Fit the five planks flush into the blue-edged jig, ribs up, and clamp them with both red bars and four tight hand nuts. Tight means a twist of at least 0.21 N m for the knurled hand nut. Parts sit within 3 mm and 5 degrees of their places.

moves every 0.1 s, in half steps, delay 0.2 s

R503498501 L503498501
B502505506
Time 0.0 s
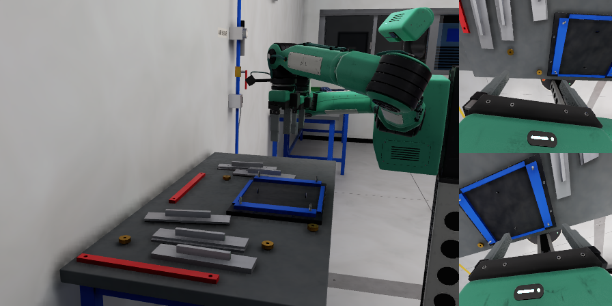C513 R558565639500600500540500592110e582549719 L531554542501600500539500592110e579509463

B507517519
B512531533
B514540542
B514540542
B511530533
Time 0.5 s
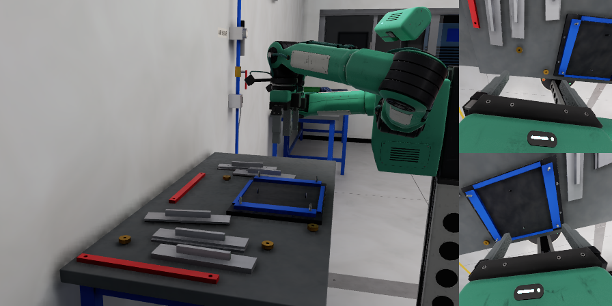C513 R546565621500600500531500595110e563549702 L528554522501600500530500595110e583509447

B506515518
hold
hold
hold
hold
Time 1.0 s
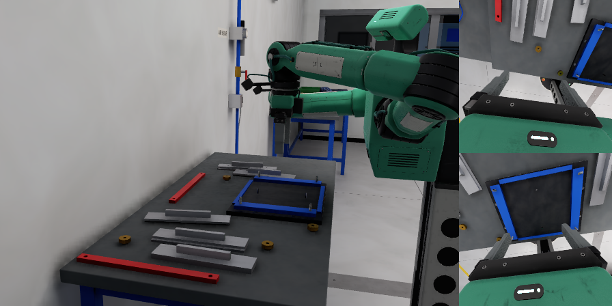C513 R540565608500600500525500597110e551549690 L528553508501600500524500597110e587508436

hold
hold
hold
hold
hold
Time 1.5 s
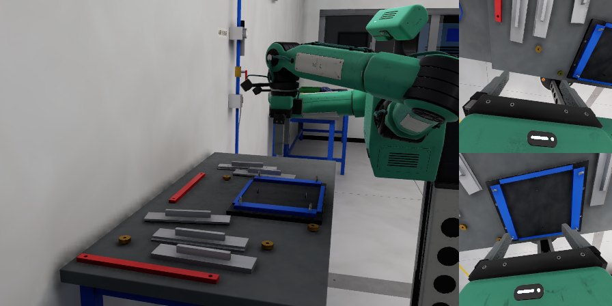C513 R539565607500600500525499597110e551549690 L527554507501600500524500597110e587509436

hold
L501500497
L497502495501498502500
L493506490503496501500e502516495
L486514484504494500500e503522492
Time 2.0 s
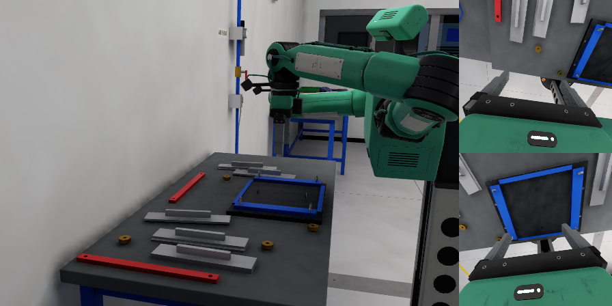C513 R539565607500600500525499597110e551549690 L527554506501600500524499597110e587510436

L478522477507492501500e500536491
L474530473507490501500e498548490
L470540474507490501500
L466548479507490501500e488566493
L463554482507492501500e482574495
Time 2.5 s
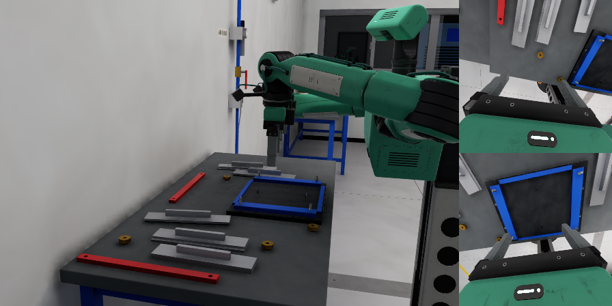C513 R539565607500600500525500597110e551549690 L521561501500600506517494598110e587519434

L460560490504494500500
L456566501504498498500e458584509
L455570512e450578517
L453566522500502500500e445568524
L453560531496504502500e442558527
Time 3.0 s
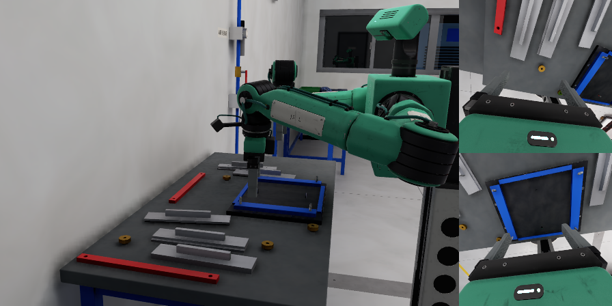C513 R539565607500600500525500597110e551549690 L509578498501599512511488599110e581538434

L454554539494506501500e439550531
L458546542494508501500e437538536
L461538540492510502500e440528537
L465530539490510502500e447520534
L472522535491508504500e455514530
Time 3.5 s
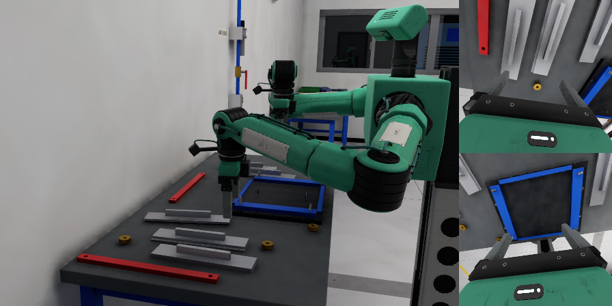C513 R539565607500600500525499597110e551549690 L495595509502600507518493598110e562554443

L478516528493506503500e462508527
L485510520495506503500e472504520
L491504513e484502512
hold
hold
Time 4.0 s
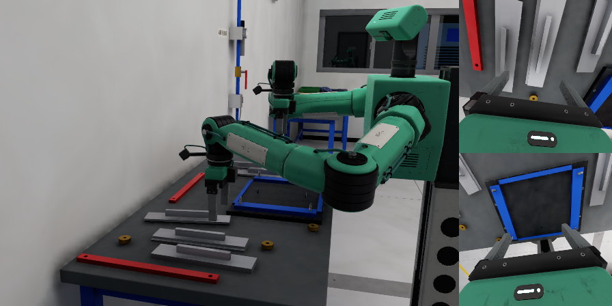C513 R539565607500600500525499597110e551549690 L489600515500600500524500597110e554556449

L503498501498500501500
hold
L502498504500500500491
R501502513e506492517 L497502504
R499508527500500500492e514478535 L492508506500500500481
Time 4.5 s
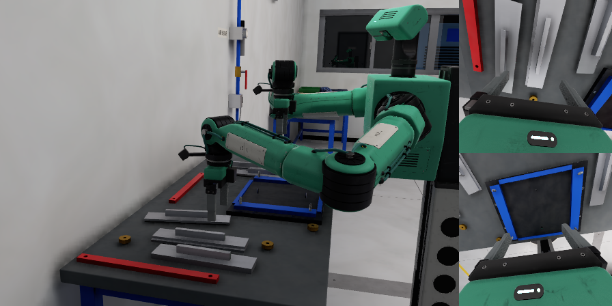C513 R539565607500600500525500597110e551549690 L488600515500600500524500597108e553556449

R498514547e527470562 L485518509
R497522568500498500488e541464582 L475526512500500500475
R494528585e554454592 L466534516
R492528592500498500493e564448594 L462536518499500503480
R493530594e569468585 L469542514
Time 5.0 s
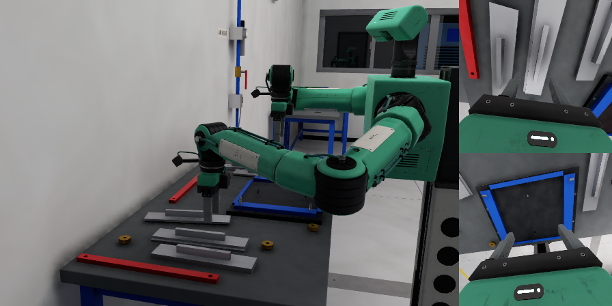C513 R538571621500600501525499597095e560540708 L482607518501600500524500597056e549560454

R493532594498498501493e565504573 L478546510500500500496
R492530595500496500500e564522565 L487544506
R490528595500496500493e565518558 L495532503501500502485e497510508
R492534595 L503522501
R493532594501498502493 L503502501499500503478
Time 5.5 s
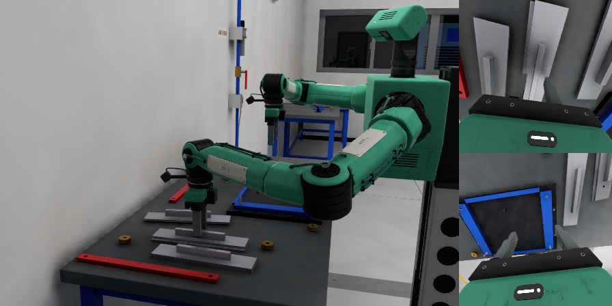C513 R535579645500600500522500598074e575538725 L476618520501600500524500597027e546564458

R494532596 L503498501
R492532596500498500493 L503498501500500500500
R490532595
R492532595500498500493
R492530595e550502523
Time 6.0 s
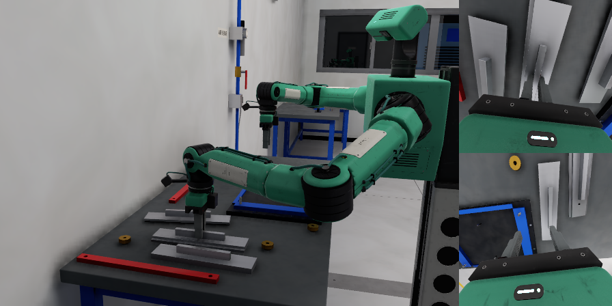C513 R533589674500600499520501598060e597544740 L476620520500600500524500597012e546565458

R492532595501498502495
R491528588
R494528580502498499497
R495520564
R497514546
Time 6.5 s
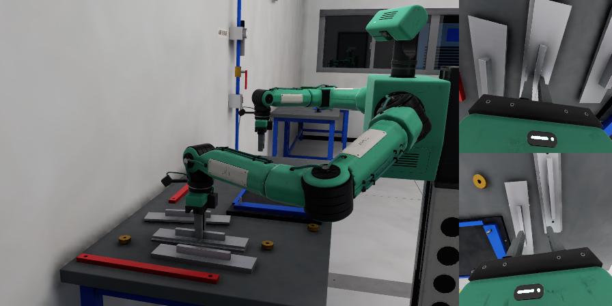C513 R530597697500600499518501598045e609545744 L476620520500600500524500597012e546565458

R500506524501500502500
R502502508
hold
hold
hold
hold
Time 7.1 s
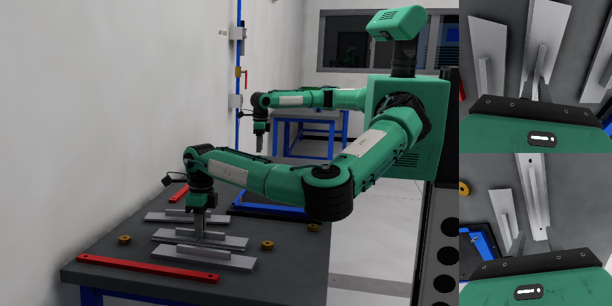C513 R529600705500600500518500598045e613546746 L476620520500600500524500597012e546565458

hold
R504496498 L504496500
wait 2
R492508506
R479520512
R464534517
R455546521500502500496
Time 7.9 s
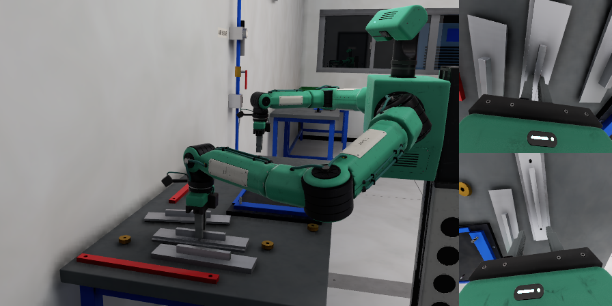C513 R529600706500600500518500598045e613546746 L477620520500600500524500597012e546565458

R458554520e466518485
R469554514501502502496e474516488
R484546508e485516492
R497534504
R502516499
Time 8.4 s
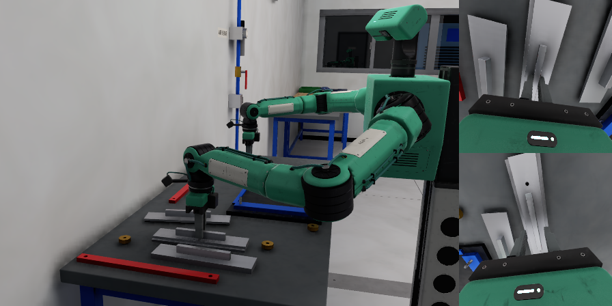C513 R518613710501600500519500598037e605550742 L476620520500600500524500597012e546565458

hold
hold
R503498501500500500485
hold
hold
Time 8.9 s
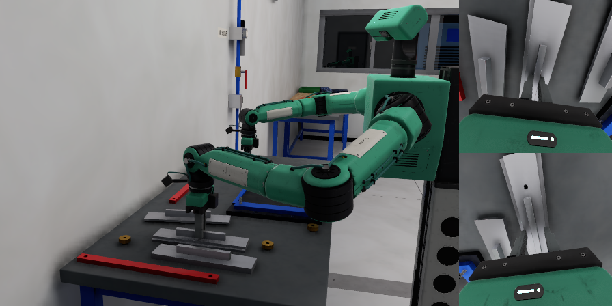C513 R517618711500600500519500598034e604552742 L476620520500600500524500597012e546565458

hold
R502498499498500501478
hold
R503498501
hold
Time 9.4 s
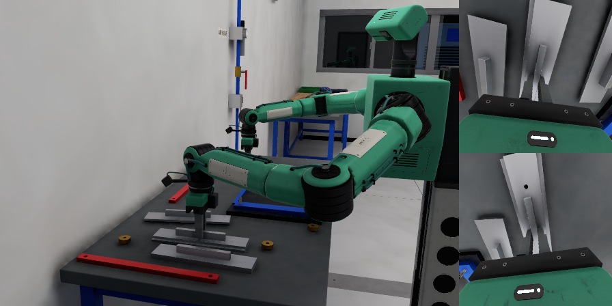C513 R517618711500600500519500598012e605552742 L476620520500600500524500597012e546565458

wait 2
R503482501
R503464501
R501436497501500502500
R506416489
R517422461
R528444432e490482498
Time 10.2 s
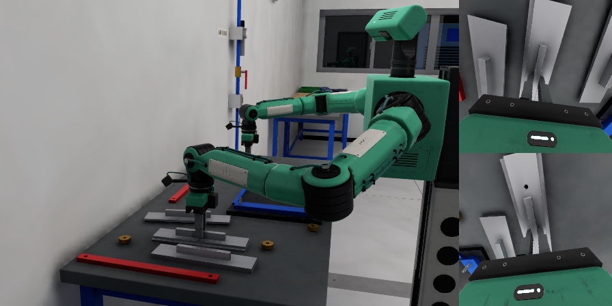C513 R517612711500600500519500598012e605550742 L476620520500600500524500597012e546565458

R534470413500502500500e484490494
R538488407e481502491
R541496403e474508488
R541496403e472506487
R539496404500502500500e466502485
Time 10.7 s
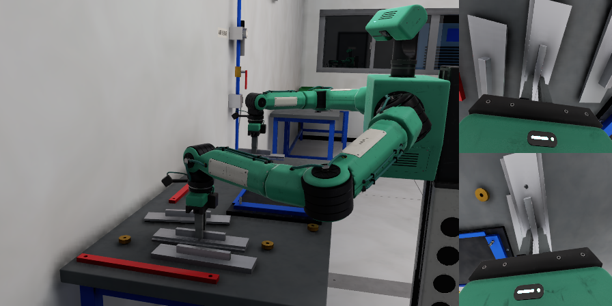C513 R525600690500600500520500598012e602547741 L476620520500600500524500597012e546565458

R539496404
R540496406
R540496406
R539496404500502500500
R539496404
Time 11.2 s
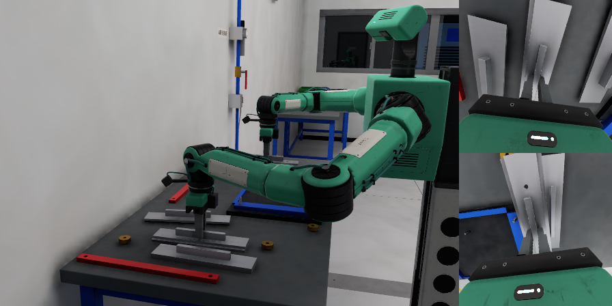C513 R535600664500600500522500598012e591549736 L476620520500600500524500597012e546565458

R540498406497502499500
R540498406e439506451
R540496406500500500500
R540494406
R540496406500502500500
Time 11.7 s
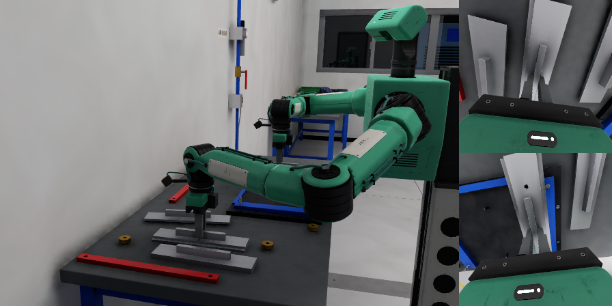C513 R545601637500600500524500597012e574552722 L476620520500600500524500597012e546565458

R539496409
R537496414
R535496424498500501500
R526496443
R518494463
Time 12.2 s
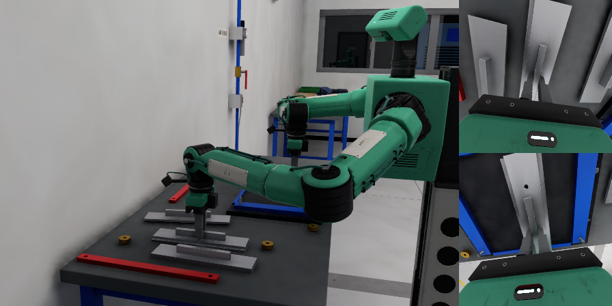C513 R554601614500600501525499597012e560555705 L476620520500600500524500597012e546565458

R509494482
hold
hold
hold
hold
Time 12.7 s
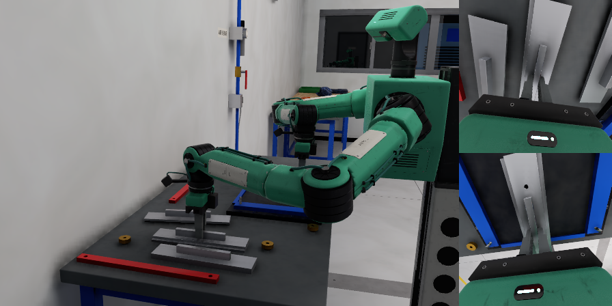C513 R558601605500600500525500597012e555556696 L476620520500600500524500597012e546565458

R504496503
hold
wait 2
R492496506500502500500
R477498513
R460500519
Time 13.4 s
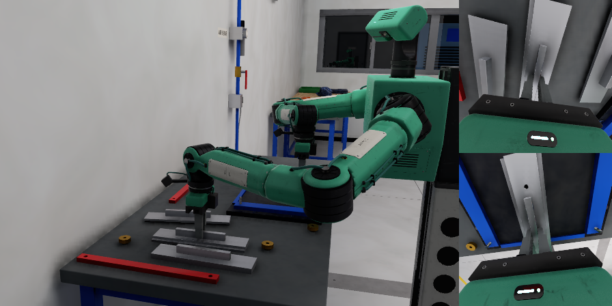C513 R558601605500600500525500597012e555556696 L476620520500600500524500597012e546565458

R448502522500502500500
R447510523
R454518519500502500500
R475522512
R494520505
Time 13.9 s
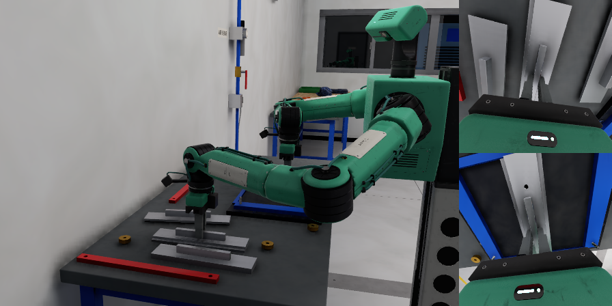C513 R544605610501600500527500596012e558557701 L476620520500600500524500597012e546565458

R504516500
R504510500
R503504501
R501502502
R503506501
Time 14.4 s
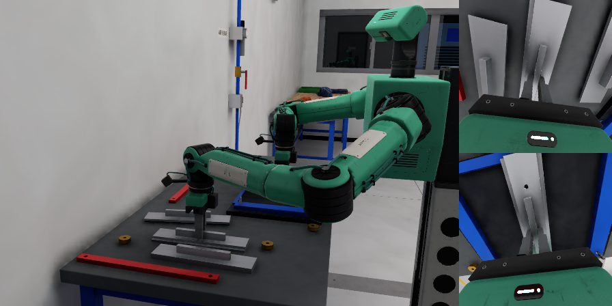C513 R543610611500600500527500596012e559560702 L476620520500600500524500597012e546565458

R504512503
R504514503e503504501
R504512503e503504501
R504506503e500502500
hold
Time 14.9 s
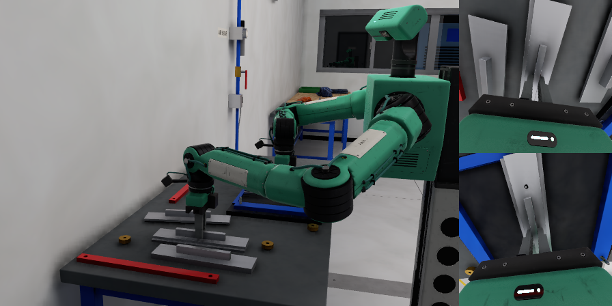C513 R543614611500600500526500596012e560561702 L476620520500600500524500597012e546565458

hold
hold
R504500503500500500518 L503480501
R504498503 L503460501
R503484501 L504432503
R503464505 L511412508
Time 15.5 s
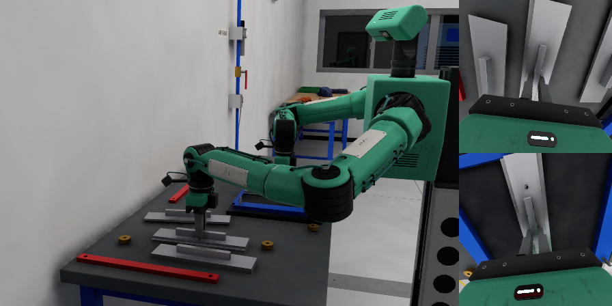C513 R543615611500600500526500596028e560561702 L477618520500600500524500597012e546564458

R504448522 L533420529
R505442544500502500504 L557440551
R507458572 L571466566
R508480596500502500503 L578484572
R507494605e571484584 L579494573e486510518
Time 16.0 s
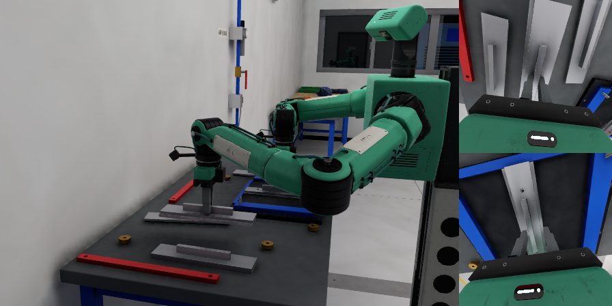C513 R543605615500600500527500596034e561556706 L483602526500600500524500597012e545560458

R507500605 L579496573e482510522
R507502605 L580496571e478516528
R507502605500502500505 L580496571e474520534
R507500605 L581496573500502500500e469508537
R507502605 L579496573e462496542
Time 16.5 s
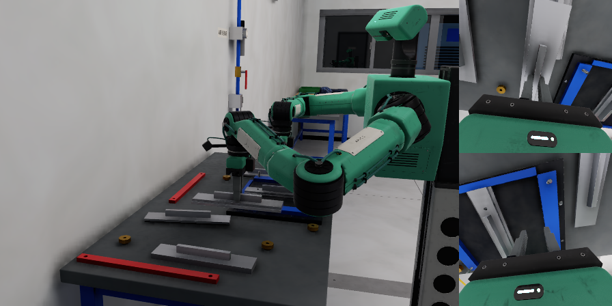C513 R545603646500600500528500596042e586552732 L506600547500600500524500597012e540564464

R507502599 L578496572e460490546
R506500588500502500503 L580496571e457492554
R507500565 L580496571e453488560
R504500542 L580496571e451488570
R501498522 L578496572e450484581
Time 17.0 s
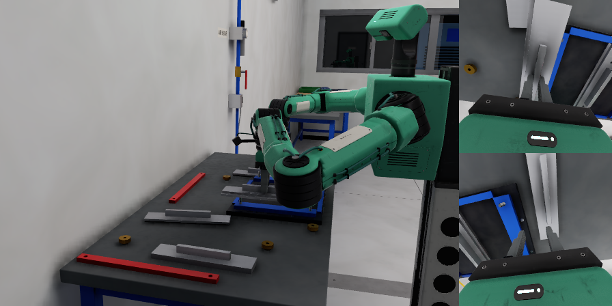C513 R546603672500600499530501596045e608549744 L528600566499600500525500597012e529562477

L577496570501502497500e453482588
L573496565e461494587
L567494557e468492588
L552494544e473478566
L536496529e483482543
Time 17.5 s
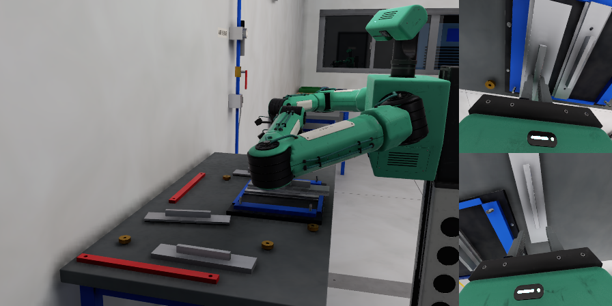C513 R546603677500600499530501596045e610548744 L546601584500600500525500597012e519560496

L518496514e492492521
Le498496505
hold
hold
hold
